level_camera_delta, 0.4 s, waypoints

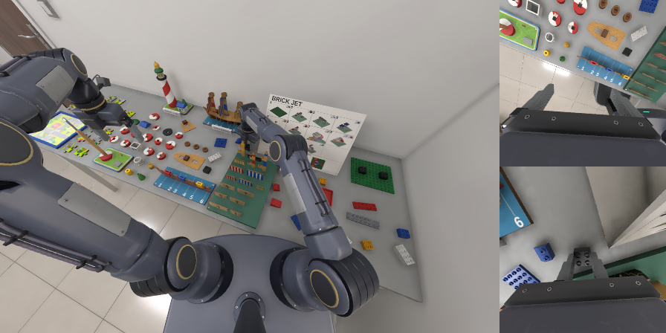R -6 686 603, 0 100 0, 80 0 -60, 31. L -427 408 395, 0 100 0, 100 0 -6, 110. Base. Camera 715, 0 83 56, 100 0 0

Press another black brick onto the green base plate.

R562390488500497500470 L500500500500500500500 B500500500
